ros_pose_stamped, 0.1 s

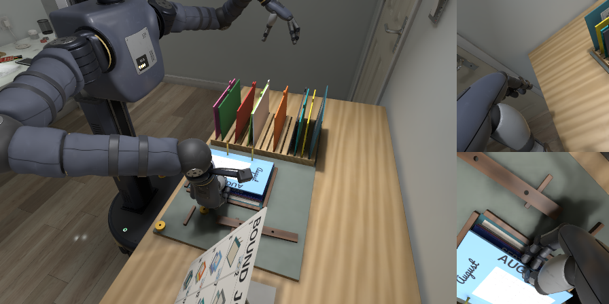R 476 -283 54, 4 85 -53, -2 -53 -85, 5, tips 15 37 124, 27 57 125, 6 57 126, -10 40 59, -19 35 60. L 514 325 249, 0 0 -100, -100 0 0, 96, tips 15 12 123, 21 -106 124, 4 -106 125, -12 -107 122, -28 -104 102. Base. Camera 634 -723 578, -23 72 -65, 96 29 -2
right_pose: {position: {x: 0.4762, y: -0.2832, z: 0.0545}, orientation: {x: -0.875, y: 0.020, z: -0.013, w: 0.483}}
right_gripper: {position: 0.0051}
right_thumb: {thumb_x: 0.0153, thumb_y: 0.0369, thumb_z: 0.1239}
right_index: {index_x: 0.0265, index_y: 0.0570, index_z: 0.1250}
right_middle: {middle_x: 0.0063, middle_y: 0.0571, middle_z: 0.1260}
right_ring: {ring_x: -0.0098, ring_y: 0.0400, ring_z: 0.0592}
right_little: {little_x: -0.0194, little_y: 0.0347, little_z: 0.0596}
left_pose: {position: {x: 0.5138, y: 0.3251, z: 0.2490}, orientation: {x: 0.707, y: -0.707, z: 0.000, w: 0.000}}
left_gripper: {position: 0.0960}
left_thumb: {thumb_x: 0.0151, thumb_y: 0.0120, thumb_z: 0.1231}
left_index: {index_x: 0.0211, index_y: -0.1057, index_z: 0.1242}
left_middle: {middle_x: 0.0040, middle_y: -0.1062, middle_z: 0.1253}
left_ring: {ring_x: -0.0125, ring_y: -0.1069, ring_z: 0.1215}
left_little: {little_x: -0.0281, little_y: -0.1044, little_z: 0.1022}
base: {forward: 0.0000, left: 0.0000, turn_left: 0.000}

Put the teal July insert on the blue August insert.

right_pose: {position: {x: 0.4757, y: -0.2937, z: 0.0644}, orientation: {x: -0.875, y: 0.020, z: -0.013, w: 0.484}}
right_gripper: {position: 0.0046}
right_thumb: {thumb_x: 0.0154, thumb_y: 0.0368, thumb_z: 0.1239}
right_index: {index_x: 0.0265, index_y: 0.0563, index_z: 0.1240}
right_middle: {middle_x: 0.0063, middle_y: 0.0569, middle_z: 0.1259}
right_ring: {ring_x: -0.0100, ring_y: 0.0399, ring_z: 0.0597}
right_little: {little_x: -0.0180, little_y: 0.0348, little_z: 0.0597}
left_pose: {position: {x: 0.5137, y: 0.3250, z: 0.2491}, orientation: {x: 0.707, y: -0.707, z: 0.000, w: 0.000}}
